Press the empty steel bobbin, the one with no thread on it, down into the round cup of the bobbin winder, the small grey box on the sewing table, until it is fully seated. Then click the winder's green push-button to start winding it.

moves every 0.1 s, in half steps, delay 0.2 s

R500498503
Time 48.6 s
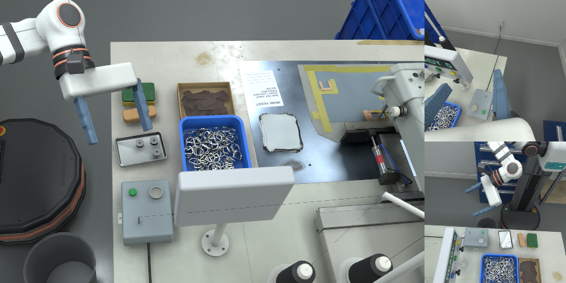C558 R467677354534547418416475451096e392643362

hold
R506498503500498497500
R515496505500492494500
R522492507500488492500
R531488507499484487500
R539484510499480484500
R546478512497476481500
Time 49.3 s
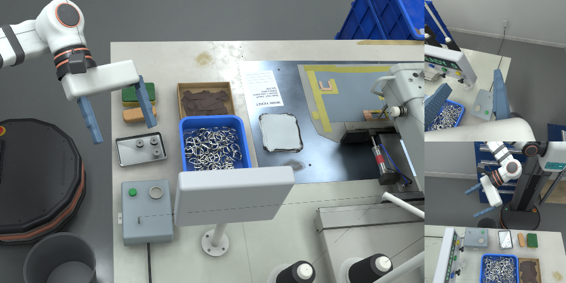C558 R471676355542545421419480445096e391647360

R549470515492472477500
R547462516490470474500
R546456517486470473500
R542448519480470469500
R534442523475470466500
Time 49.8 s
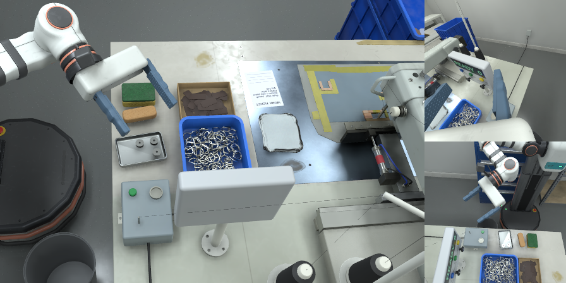C558 R483669358568530433432491428096e391659357

R524438527468474465500
R514436530461478463500
R508436536458478463500
R514442544462474462500
R530458554472466463500e512572522
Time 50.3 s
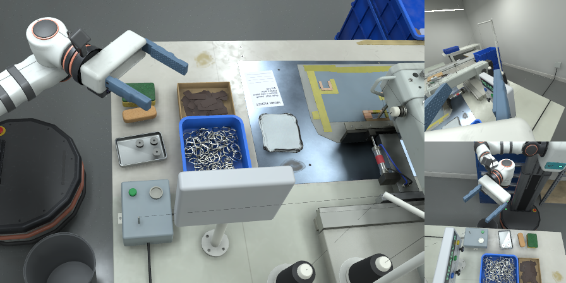C558 R490652364586488449448487415096e392685357

R543482558481456474500e512558525
R548504561488452484500e517552525
R548526567490448495500e514540527
R547546571493448507500e517536525
R544564574494448514500e519534529
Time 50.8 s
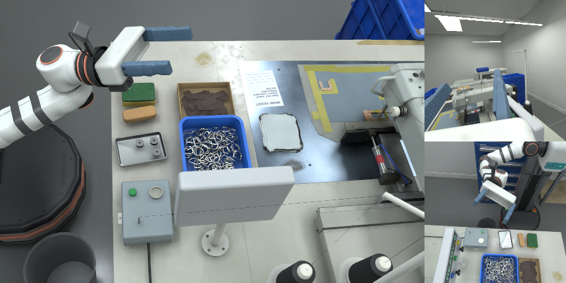C558 R500647378591460487478480405096e395700364

R539582575493448522500
R532600574494450532500
R524608570497452538500
R514612563500456544500
R503616554501460548500
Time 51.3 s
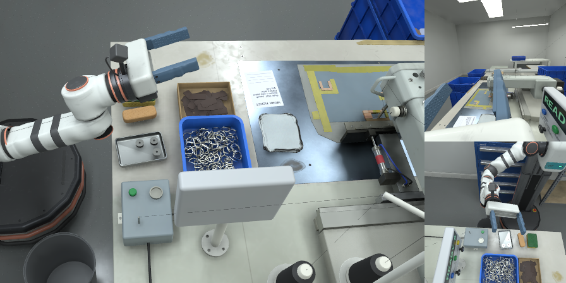C558 R510669397592478532527476407096e401709372

R493624542498466551500
R486634529492472553500
R477652513482478552500
R466670493471482551500
R456674478464484547500
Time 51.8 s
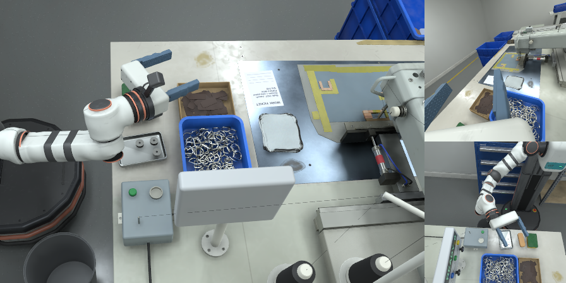C558 R510704408577520560562495422096e404712377

R449658471463486539500
R447628469469488534500
R453596473476490527500
R463566480484492521500
R476538489490494512500
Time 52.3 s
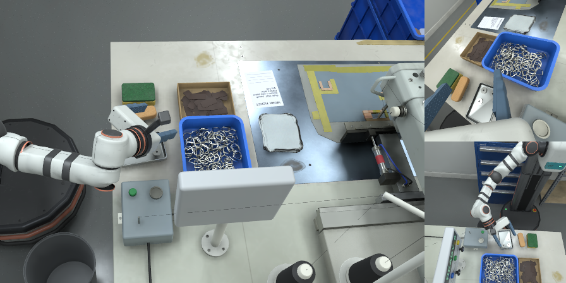C558 R498746401554563557573499432096e403714378

R490514498494498505500
hold
hold
R499498501
hold
